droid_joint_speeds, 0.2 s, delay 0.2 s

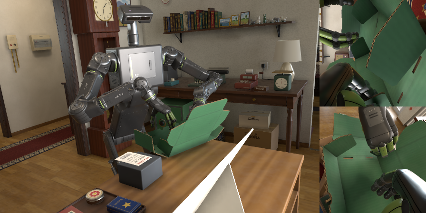R joints 42 38 -51 123 52 -83 17, 388 -86 93, -9 -9 -99, 65 75 -12, 73, tips 15 3 125, 21 91 125, 4 90 125, -12 91 122, -27 93 108. L joints 42 45 -68 112 40 -32 -35, 482 67 52, 68 -7 -73, 2 100 -8, 0, tips 12 -39 124, 20 -50 126, 4 -51 124, -13 -51 122, -28 -49 110. Torso joints 421. Base. Camera 1386 -717 490, -82 52 -25, 55 83 -7

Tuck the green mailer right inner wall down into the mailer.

[-0.16, -0.07, -0.08, 0.29, -0.41, -0.38, 0.75, 0.24, 0.000, 0.000, 0.000, 0.000, 0.000, 0.000, 0.000, 0.000, 0.000, 0.000, 0.000, 0.000, 0.000, 0.000, 0.000, 0.00, 0.00, 0.00, 0.00, 0.00, 0.00, 0.00, 1.00, 0.007, 0.000, -0.005, -0.003, 0.005, -0.005, 0.000, 0.000, 0.000, 0.000, 0.000, 0.000, 0.000, 0.000, 0.000, 0.000, 0.000, 0.000, 0.00]
